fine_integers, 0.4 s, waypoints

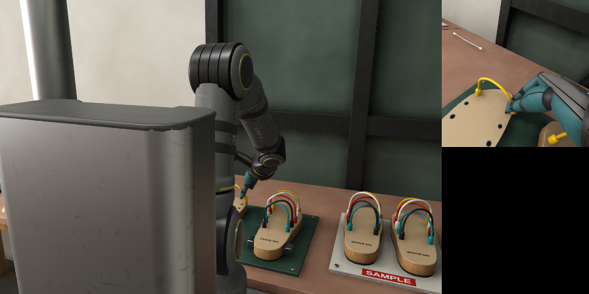R 476 90 71, -4 45 -89, 100 8 0, 0, tips 11 35 106, 14 42 105, 5 38 52. Base. Camera -408 -228 454, 89 39 -26, 40 -92 -1
47555,9026,7090,-18752,-20233,-4464,0,1135,3510,10566,1418,4155,10504,528,3787,5242,0,0,0

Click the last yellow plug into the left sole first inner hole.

47589,8961,7358,-18744,-20239,-4455,0,1442,5502,9838,1756,2560,9808,529,3776,5219,0,-14,0
